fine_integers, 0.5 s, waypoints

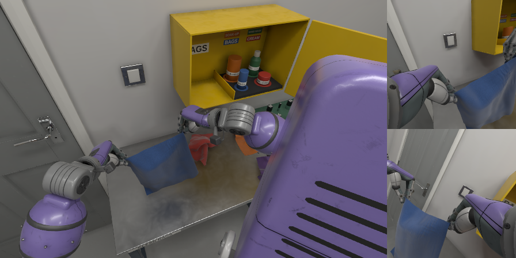R 546 -39 335, 30 31 -90, 83 39 41, 0, tips 12 46 123, 22 48 125, 3 52 127, -12 47 122. L 538 163 283, 15 -46 -87, -98 5 -19, 0, tips 16 -39 126, 22 -53 127, 3 -49 126, -13 -47 122. Base. Camera 89 118 824, 65 -28 -70, -38 -92 2
54569,-3897,33547,15486,25382,6528,0,1213,4555,12342,2157,4838,12501,319,5191,12702,-1245,4661,12191,53802,16254,28287,19195,-21123,6710,0,1550,-3881,12581,2172,-5314,12650,348,-4927,12573,-1260,-4723,12162,0,0,0

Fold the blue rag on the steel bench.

54535,-3696,32872,20239,23434,6681,0,2073,8199,10132,1766,2517,11207,493,3661,11863,-1245,4656,12192,54334,17532,31718,20389,-21642,6565,0,2107,-8356,10025,1866,-2560,11235,559,-3693,11787,-1259,-4795,12161,3,-3,0
